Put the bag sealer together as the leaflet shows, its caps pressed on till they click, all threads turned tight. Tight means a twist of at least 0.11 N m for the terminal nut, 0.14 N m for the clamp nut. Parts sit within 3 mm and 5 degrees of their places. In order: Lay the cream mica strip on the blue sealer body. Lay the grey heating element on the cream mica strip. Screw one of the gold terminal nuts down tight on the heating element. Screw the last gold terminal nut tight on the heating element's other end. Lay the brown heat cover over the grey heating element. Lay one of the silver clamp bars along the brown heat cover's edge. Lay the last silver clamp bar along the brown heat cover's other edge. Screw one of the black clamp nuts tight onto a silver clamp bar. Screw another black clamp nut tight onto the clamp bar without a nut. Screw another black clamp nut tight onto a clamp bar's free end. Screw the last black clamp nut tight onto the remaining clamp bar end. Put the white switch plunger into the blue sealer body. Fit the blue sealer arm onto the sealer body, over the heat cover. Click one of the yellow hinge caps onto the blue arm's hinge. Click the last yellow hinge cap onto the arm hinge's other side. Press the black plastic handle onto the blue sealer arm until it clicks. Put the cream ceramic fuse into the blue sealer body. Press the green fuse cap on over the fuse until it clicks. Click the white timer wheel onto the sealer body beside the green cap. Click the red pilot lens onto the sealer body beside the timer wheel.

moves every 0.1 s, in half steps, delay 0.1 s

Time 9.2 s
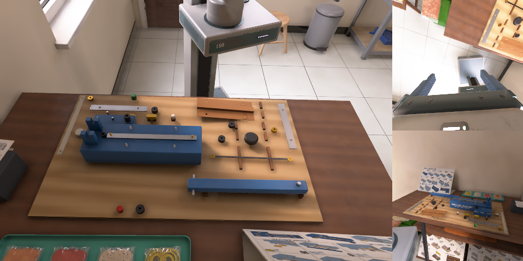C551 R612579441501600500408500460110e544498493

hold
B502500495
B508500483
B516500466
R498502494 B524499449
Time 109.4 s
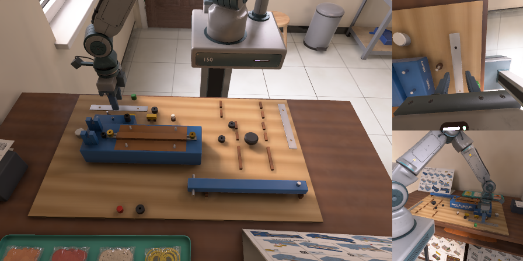C551 R436654400499600499499501600038e491528417

R500520500
R500522500
R500518500
R500512500
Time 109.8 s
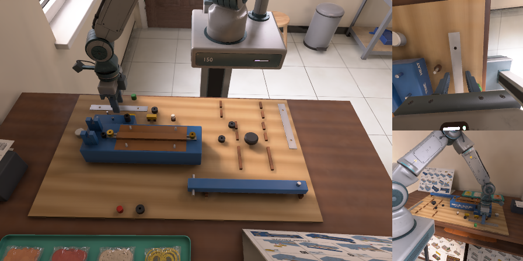C551 R436658400499600499499501600038e489530416

R500508500
R500508500
R500508500
R500506500
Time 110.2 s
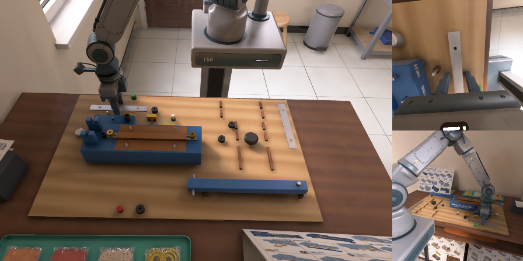C551 R436659400499600499499501600038e488531416

hold
hold
R500502500
R500500500
hold
R500498500
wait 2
R500500500500500500475
hold
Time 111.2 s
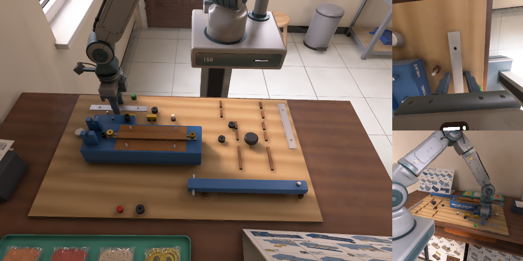C551 R436659400499600499499501600038e488531416

hold
hold
R500498500
R500484498
R504466496
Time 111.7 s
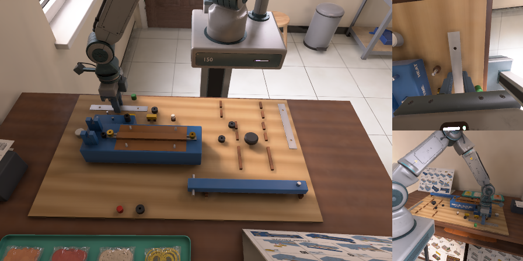C551 R436659400499600499499501600023e489531416

R517446483
R534434468e558468501
R550432450
R561436439
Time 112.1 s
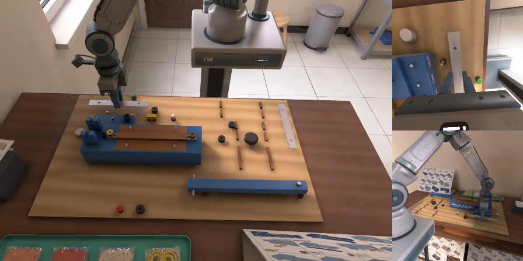C551 R441647395499600499499501600023e500524417

R563448437
R561462437
R567480431
R574490423
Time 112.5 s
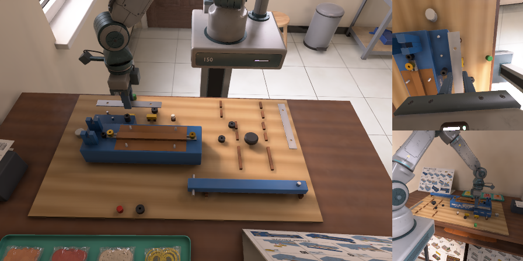C551 R454637382499600499499501600023e512521416

R574496425
R563498435
R544506456
R527512473
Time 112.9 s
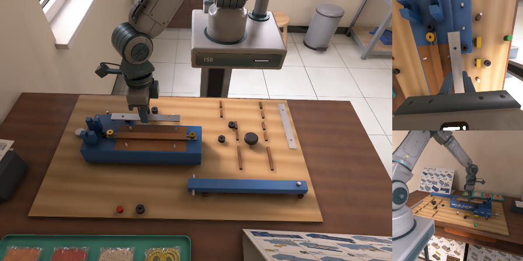C551 R469636367499600500499500600023e521523412

R513510489
hold
R500500500
hold
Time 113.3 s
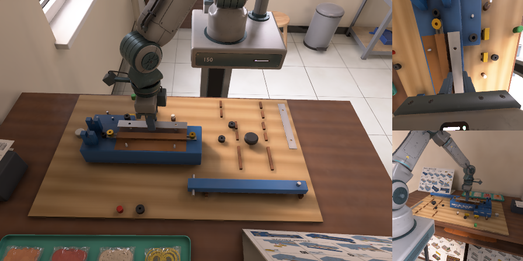C551 R471638365499600499499501600023e521524411

hold
R500504500
R500506500
R498508500
R500510500498500500500
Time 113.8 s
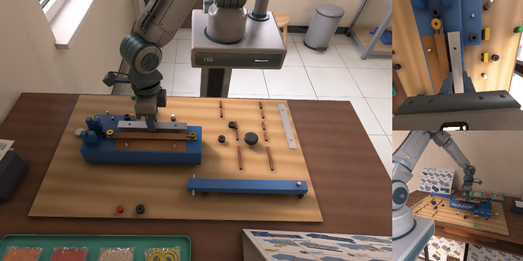C551 R471639365500600499499501600023e521524411

R500510500486500499500
R500508500474500501500
R498504500466500500500
R500504500468500501500
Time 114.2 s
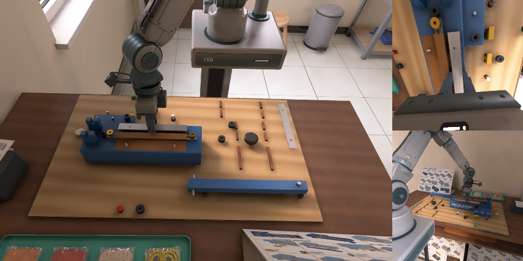C551 R471641365499599487499513599023e515520416

R500500500480500501500
hold
hold
R500500500
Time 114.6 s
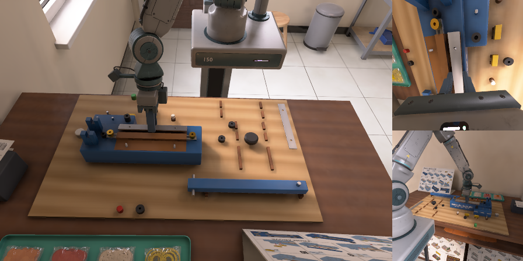C551 R471642365499597475499525597023e512518420

R500500500500500500510
R500500500500500500509
hold
hold
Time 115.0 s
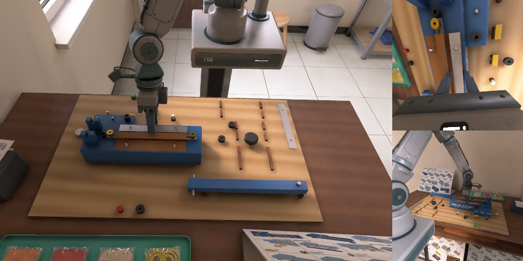C551 R471642365499597475499525597032e512518420

R500498502
R500482502
R506466502500498500500
R526468503502488500500
R554482509504478500506
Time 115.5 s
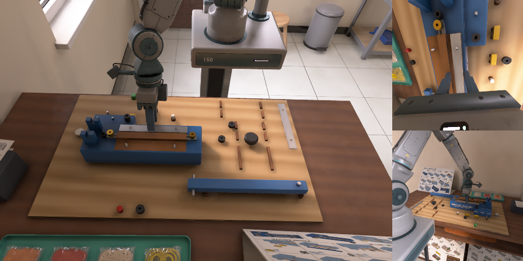C551 R472637365499597475498525597032e514515423

R585494516506466500500
R609498521508454500500
R623506524508448502500
R627514524508446502500
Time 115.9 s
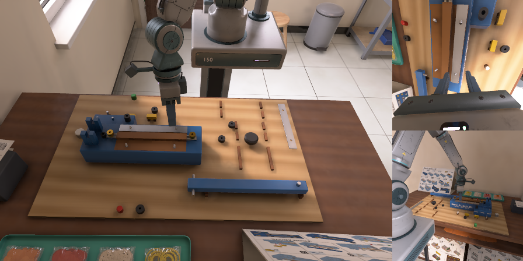C551 R491636369505598480471521594038e521511427

R629518524508446502500
R629516524508446504500
R627516524508446504500
R627518524508446504500
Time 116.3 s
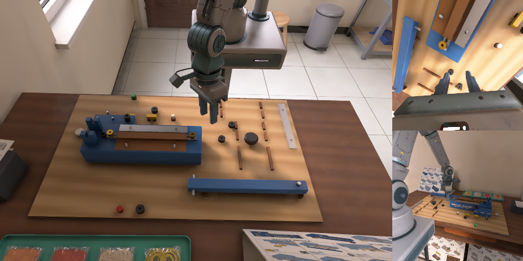C551 R518639374508599488437514576038e531509429

R625518524506446506500
R625518524506446506500
R627516524506446506500
R625516524504448508500
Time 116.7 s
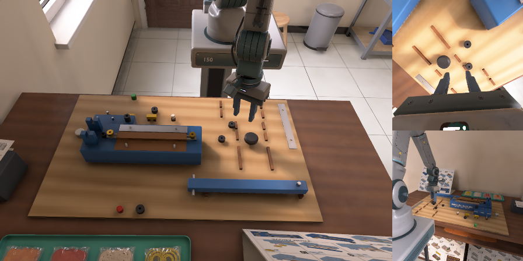C551 R544643380507600496412508546038e544511429

R623516524502448508500
R617516521502450506500e574518507
R595518516502458504500e562518505
R571520513502470504500e546518500
